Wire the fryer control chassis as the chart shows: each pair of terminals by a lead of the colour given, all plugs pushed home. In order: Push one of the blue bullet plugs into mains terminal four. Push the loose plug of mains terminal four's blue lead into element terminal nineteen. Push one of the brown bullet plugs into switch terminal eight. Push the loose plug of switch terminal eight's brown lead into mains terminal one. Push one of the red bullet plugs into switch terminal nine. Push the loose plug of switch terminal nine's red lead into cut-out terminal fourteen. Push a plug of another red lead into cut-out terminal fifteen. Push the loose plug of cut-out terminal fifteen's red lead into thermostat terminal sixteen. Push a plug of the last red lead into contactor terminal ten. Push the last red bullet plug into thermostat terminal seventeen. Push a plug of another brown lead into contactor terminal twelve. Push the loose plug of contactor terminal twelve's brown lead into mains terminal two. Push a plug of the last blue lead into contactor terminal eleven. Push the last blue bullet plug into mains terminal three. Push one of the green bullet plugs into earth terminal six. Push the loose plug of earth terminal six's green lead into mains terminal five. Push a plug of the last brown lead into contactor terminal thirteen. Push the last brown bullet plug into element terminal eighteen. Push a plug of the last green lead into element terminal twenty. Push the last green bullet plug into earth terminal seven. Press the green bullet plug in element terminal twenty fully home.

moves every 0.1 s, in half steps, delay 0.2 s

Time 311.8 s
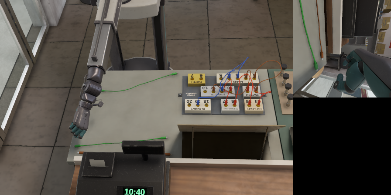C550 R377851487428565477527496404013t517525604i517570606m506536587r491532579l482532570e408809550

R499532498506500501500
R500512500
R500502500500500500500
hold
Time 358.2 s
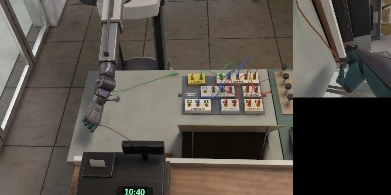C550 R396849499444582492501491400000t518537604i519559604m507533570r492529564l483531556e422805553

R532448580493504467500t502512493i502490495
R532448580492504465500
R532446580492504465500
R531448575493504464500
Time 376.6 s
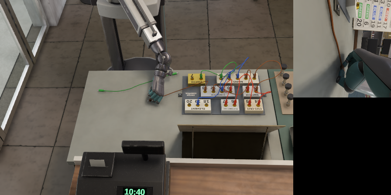C550 R465874552431568477532500405000t518538603i519561603m506536585r492531577l482532569e478826608

Rm500499496r500499496l502500496
R496502501m500499496r500499496l501499496
R497500500t502509495m500499496r500499496l500499496
R497496500m500499496r500499496
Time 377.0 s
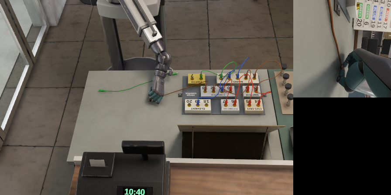C550 R465874552431568477532500405000t517539603i519560603m506533580r492530572l484531564e478826608

R499490498m500499496r500499496l500500498
R500482500t501505496i501494498m500499496r500499496l501501498
R504478502t500503498i500497500m500500496r500500496
R503484500i500497499l500501499
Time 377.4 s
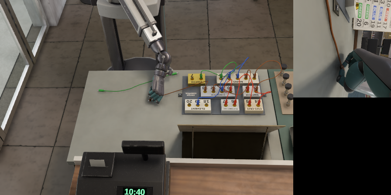C550 R465873552431568477532500405000t518539603i519560603m507532575r492528568l483530559e478825609

Rm500501497
Rt501505498i501495498r500500497
hold
R499496498
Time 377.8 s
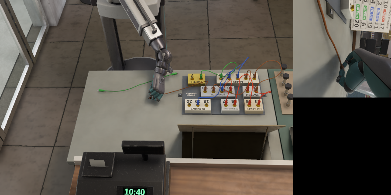C550 R466870553431568477532500405000t518538603i518561604m507532571r492528565l483531557e479822609

R503478500497500497500
R510458500496500493500
R517436499502504483500
R522422495505508475500
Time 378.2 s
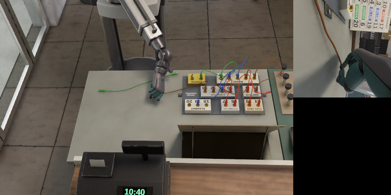C550 R467868553431569476532499405000t518538604i519561604m507533570r492528564l483531557e479820610

R526418491509508470500
R529422489510506468500t501506496i501494497r499501499l501500500
R535434486512504467500t501505497i501495498
R543446483514500467500t501506496i501494497
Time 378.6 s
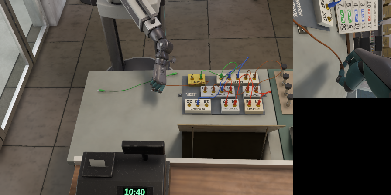C550 R472852552443580482527497404000t518538604i519561604m507533570r492528564l483531557e479804608

R550458479517496468500t501507495i501493496
R555470478517496468500t501508495i501492496
R557482478517494468500t501509494i502491495
R557488478520492468500t501511494i502490495
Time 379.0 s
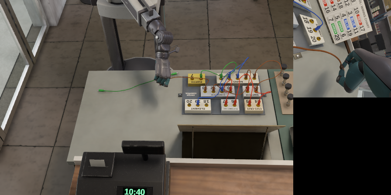C550 R483840549465593492526502403000t518538603i519560604m507533570r492529564l483531556e479788601

R555494478520490471500t501511493i502490494
R555498478520490471500
R556502480519488469500
R556504480519488469500
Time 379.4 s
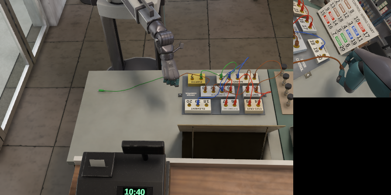C550 R495837546485599503531508405000t518538603i519560604m507533570r492529564l483531556e480783590

R556504480519488469500
R556504480517488468500
R556506480516488469500
R557510478516488469500
